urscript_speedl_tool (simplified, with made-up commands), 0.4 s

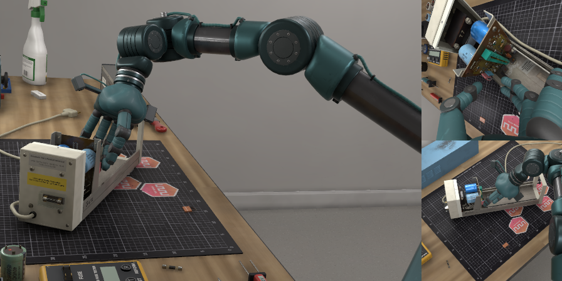R -150 430 1178, -14 81 -57, -44 47 77, 36, tips 0 -28 144, 35 102 130, 12 26 147, -12 26 147, -35 102 130. Camera 521, 3 30 95, 99 -11 0

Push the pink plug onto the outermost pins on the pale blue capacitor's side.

speedl(in_tool([-0.005, 0.009, -0.033, -0.14, 0.09, -0.09]), a=5)
rq_move(182)
set_thumb([0.000, 0.000, 0.000])
set_index([0.000, 0.000, 0.000])
set_middle([0.000, 0.000, 0.000])
set_ring([0.000, 0.000, 0.000])
set_little([0.000, 0.000, 0.000])
